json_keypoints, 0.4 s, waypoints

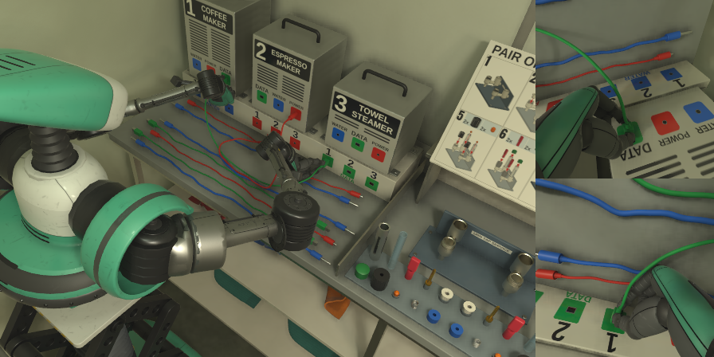R 667 -186 34, 90 -38 -21, -16 16 -97, 1, tips 16 32 125, 17 53 125, 7 45 63, -10 43 56, -22 42 51. L 692 211 143, 89 46 -5, 4 4 100, 1, tips 15 -37 124, 16 -60 126, 7 -45 63, -10 -43 56, -22 -42 50. Base. Camera -242 -651 983, 58 41 -71, 61 -79 4
{"right": {"points": [558.2, -141.3, 58.7, 668.3, -188.0, 43.9, 664.9, -184.7, 23.1], "thumb": [16.3, 32.3, 124.7], "index": [16.7, 52.8, 125.4], "middle": [6.6, 44.6, 63.4], "ring": [-9.7, 42.9, 56.5], "little": [-21.9, 42.0, 51.4]}, "left": {"points": [585.9, 155.6, 148.7, 692.5, 211.5, 153.2, 691.8, 210.7, 132.4], "thumb": [14.7, -36.7, 123.9], "index": [15.5, -60.2, 126.2], "middle": [6.5, -44.7, 62.9], "ring": [-10.1, -43.1, 55.7], "little": [-22.1, -41.5, 50.4]}, "base": [0.0, 0.0, 0.000]}

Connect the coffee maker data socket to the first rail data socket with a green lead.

{"right": {"points": [550.8, -141.4, 56.8, 660.9, -188.3, 43.3, 657.9, -185.4, 23.7], "thumb": [16.9, 52.3, 118.4], "index": [20.1, 35.7, 118.0], "middle": [6.6, 44.6, 63.2], "ring": [-9.8, 43.1, 56.2], "little": [-21.5, 41.8, 51.7]}, "left": {"points": [585.1, 153.2, 146.9, 691.3, 209.6, 152.5, 690.9, 208.9, 132.6], "thumb": [20.1, -64.1, 111.8], "index": [21.0, -29.1, 111.3], "middle": [6.5, -44.8, 62.9], "ring": [-10.2, -43.2, 55.6], "little": [-21.8, -41.5, 50.3]}, "base": [0.7, -0.1, 0.002]}
